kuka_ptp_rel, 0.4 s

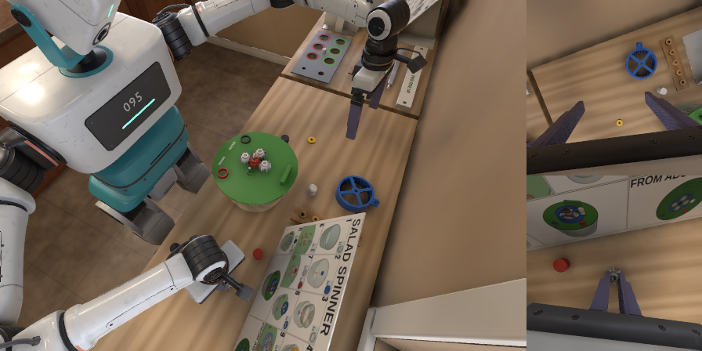R joints 88 42 -98 105 -94 81 -103, 447 -179 26, 0 0 -100, -24 -97 0, 16. L joints 113 47 -107 71 102 -88 15, 578 351 202, 14 -2 -99, -13 -99 0, 128. Torso joints 358. Base. Camera 594 -219 745, -26 44 -86, 87 49 -1

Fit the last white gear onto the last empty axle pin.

R: PTP_REL {A1 2.19, A2 0.02, A3 0.50, A4 0.56, A5 2.01, A6 1.52, A7 0.73}
R: GRIP(0.0)
L: PTP_REL {A1 -0.22, A2 0.16, A3 -0.08, A4 0.27, A5 -0.10, A6 0.33, A7 0.10}
SET_torso({t1 2.8})
